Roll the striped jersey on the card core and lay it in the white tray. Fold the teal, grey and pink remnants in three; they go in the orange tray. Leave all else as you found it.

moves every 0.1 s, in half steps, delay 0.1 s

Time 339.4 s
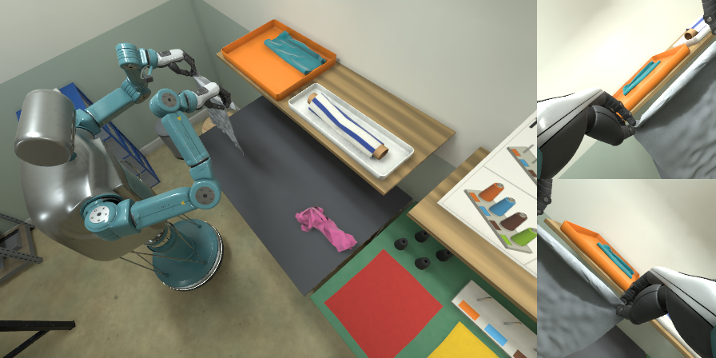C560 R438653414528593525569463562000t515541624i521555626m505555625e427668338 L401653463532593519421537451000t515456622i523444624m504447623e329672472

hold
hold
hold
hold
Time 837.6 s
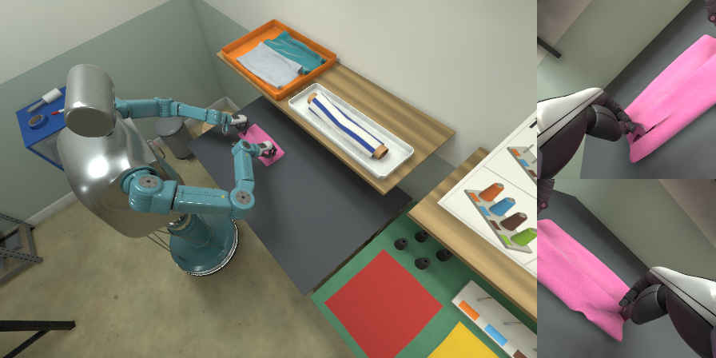C560 R464760433509599507580489559000t508547621i517554624m503559626e445703342 L431761478508599506420510441000t512441616i519455621m504449624e338711484

R506500503505500493500t507486503i502507501m501503499 L506498503505500493500t503525508i501485505m500490502
R506500503505500493500t507484503i502509501 L505496505505500493500t503529509i501484505m500489502
R505500505505500493500t506488503i502507501m500501500 L505496505505500493500t503527509i501487505m500494502
R505500505505500491500t501491501i501507500m500505500 L505496505505500491500t502529509i501481506m500490502
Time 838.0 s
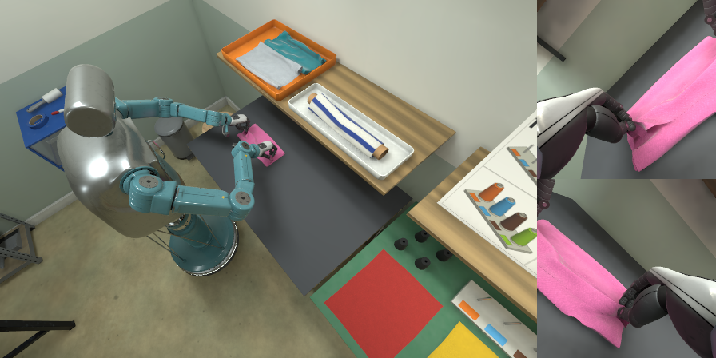C560 R465759434514599510579483559012t515534624i520561625m504562625e445704342 L432760479513599510421516441000t513443616i520454620m503444624e337712484

R505498505505500491500t500492500i500508500m500508500 L506498503507500491500t501533508i502478506m500487502
R505498505505500491500 L506498503507500491500t500533507i503478506
R504498503507500491500 L506498503505500491500i503477506m500487502
R504500503507500493500 L504498503505500491500i501486503m501494501
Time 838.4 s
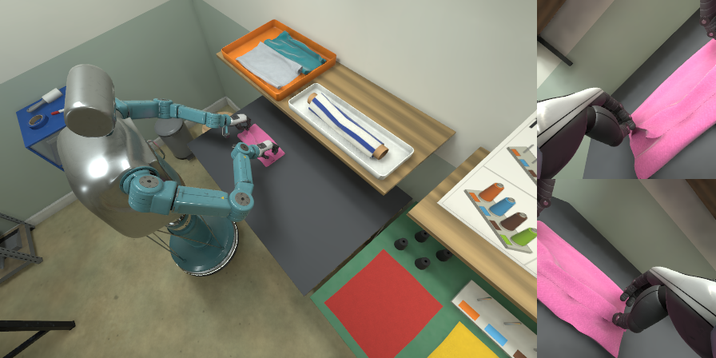C560 R467759435520597514578475558028t516525624i521569625m504569625e444705341 L434759480519597515422524442015t513466622i523438625m503434625e336713484

R504500503505500493500 L502498502505500493500t501506501m501498500
R504500503503500494500 L502500502505500495500i499499500e500498502
R502500500503500496500 L502500502t501500501
R500500500 L502498502502500498500i499500499
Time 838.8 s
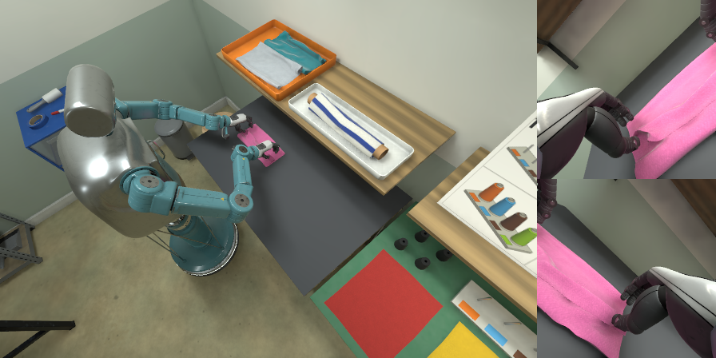C560 R467759435524595517577470557030t515525624i521570625m504570625e443706341 L435759481524595518423530443031t514477623i523430627m504430625e335713484

L502500500
Lt501499501i499500499
hold
hold
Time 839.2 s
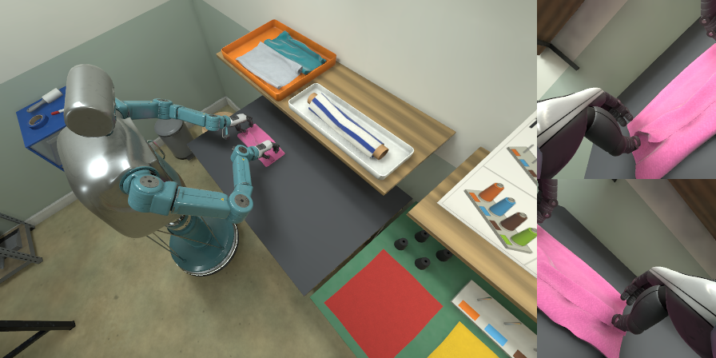C560 R467759435525595518576469557030t515525624i521570625m504570625e443706340 L435759481524595519424531443030t514476624i521431625m504430625e335713484

R506500503t500498500i500502500m500502500e503494504 L504500503t501502500i500498500m500498500
R511500508e505492507 L509500507
R517502512e503494510 L517500512
R520502513t500498500i500501500m500501500e502498514 L520502515t500502500i500499500m500499500
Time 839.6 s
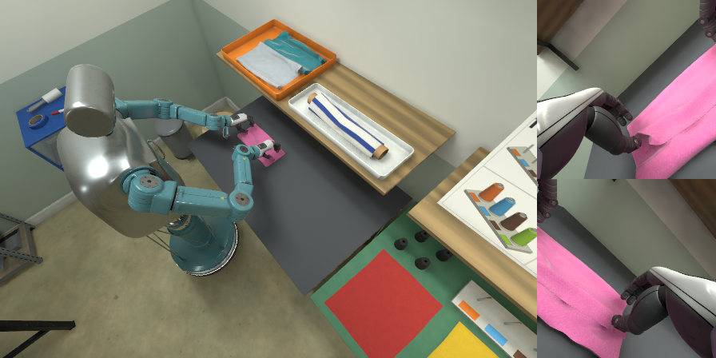C560 R469759437525595518576469557033t515523624i521571625m504571625e443705342 L437759482524595519423531443033t515477624i521429625m504429625e337713483

R524502517e502496516 L524502517m500499500
R528504518 L526502520498500498500
R532502520502500498500 L527502522
R532502520t500498500i500501500m500502500 L527504524t500501500i500498500m500499500
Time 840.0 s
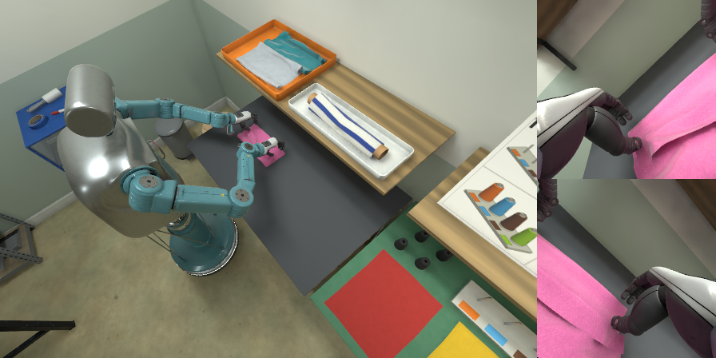C560 R475760441525595518576469557035t515522624i521572625m504572625e444705346 L442760487525595518424531443035t515478624i521428625m504428625e340711482

R528502518500500500500 L527502522
R524498517 L526496518500500502500t500501500
R522484515497500504500 L522486515497500504500
R518472513495500505500t500499500i500502500m500501500 L518474513497500506500t500502500i500499500m500499500
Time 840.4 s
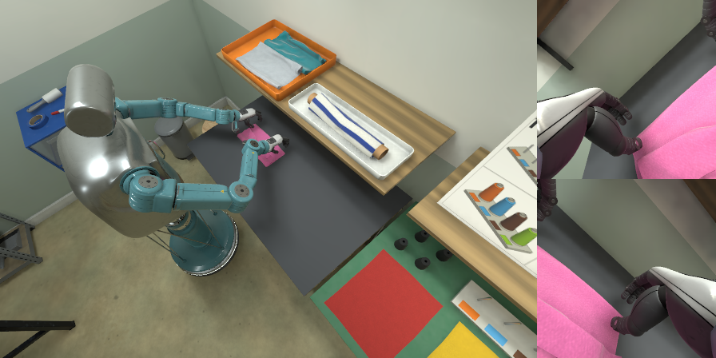C560 R481759444524595517577470557038t515520624i521573625m504574625e444703350 L447759491524596517423529443037t515479624i522426625m504427625e345709481

R511466510495500507500 L511466510495500505500
R505466505495500507500i500501500 L504466503495500505500m500499500
R496466497495500507500e514474498 L496466497495500507500
R489470492495500507500e513476494 L489468490495500507500
